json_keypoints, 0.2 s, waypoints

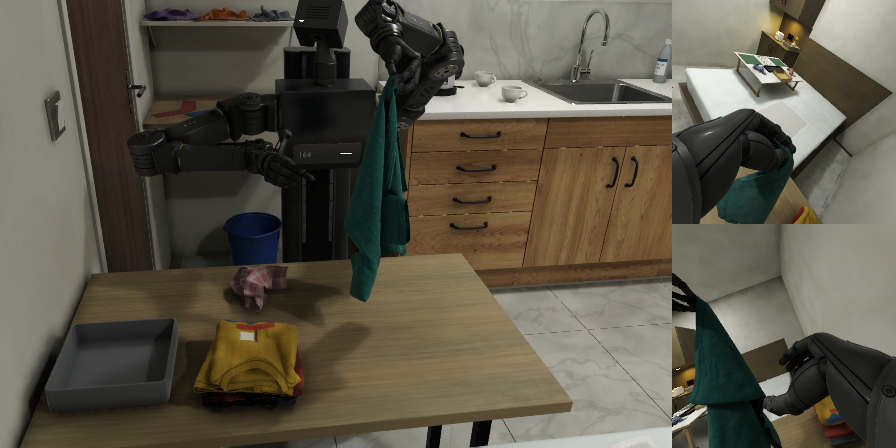R 529 -116 1050, 65 73 -21, 72 -52 46, 45, tips 13 10 105, 18 68 105, 3 68 105, -10 69 103, -23 70 92. L 663 31 1273, 72 -51 -47, -45 -86 23, 0, tips 9 -46 100, 20 -44 104, 2 -52 107, -10 -42 102, -23 -44 92. Base. Camera 1717 -257 1489, -89 16 -42, 17 99 2
{"right": {"points": [451.0, -203.7, 1074.7, 506.0, -99.6, 1034.8, 552.9, -133.2, 1064.6], "thumb": [12.5, 10.4, 104.5], "index": [18.1, 67.8, 105.3], "middle": [3.0, 67.9, 105.4], "ring": [-10.4, 68.6, 102.5], "little": [-22.7, 70.3, 92.0]}, "left": {"points": [576.8, 91.5, 1329.4, 658.8, 22.0, 1275.3, 667.9, 39.2, 1270.6], "thumb": [9.3, -45.8, 99.5], "index": [19.9, -44.4, 104.5], "middle": [2.3, -51.6, 106.9], "ring": [-10.5, -42.2, 102.4], "little": [-23.1, -43.5, 91.7]}, "base": [0.0, 0.0, 0.000]}

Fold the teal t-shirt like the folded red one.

{"right": {"points": [451.1, -205.0, 1075.1, 505.2, -100.5, 1035.2, 552.4, -133.7, 1064.5], "thumb": [12.6, 10.4, 104.5], "index": [18.0, 66.5, 105.4], "middle": [3.0, 67.3, 105.4], "ring": [-10.4, 68.8, 102.5], "little": [-22.6, 70.3, 92.0]}, "left": {"points": [577.1, 90.2, 1329.3, 659.3, 20.8, 1275.1, 668.7, 38.5, 1270.5], "thumb": [16.6, -62.4, 89.2], "index": [16.4, -30.7, 97.8], "middle": [3.9, -38.9, 100.2], "ring": [-10.5, -42.9, 102.4]}, "base": [0.0, -0.1, 0.000]}
